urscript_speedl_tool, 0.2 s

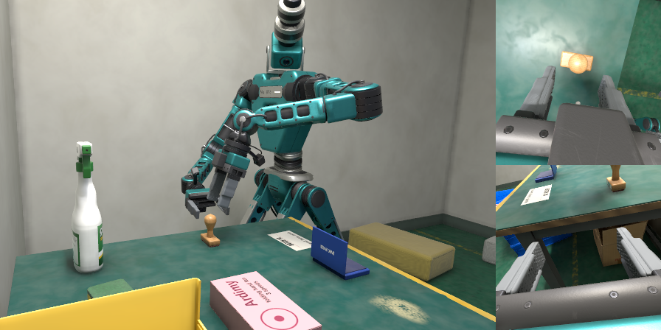R -102 347 1137, 47 21 -86, -88 0 -48, 92. L -67 247 917, -31 94 -16, -47 -1 88, 58. Camera 362, 1 17 99, 100 -4 0

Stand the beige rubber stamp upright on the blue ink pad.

speedl(in_tool([0.000, 0.000, 0.000, 0.00, 0.00, 0.00]), a=5) # right
rq_move(4) # right
speedl(in_tool([-0.001, -0.001, 0.001, 0.01, -0.01, 0.00]), a=5) # left
rq_move(98) # left
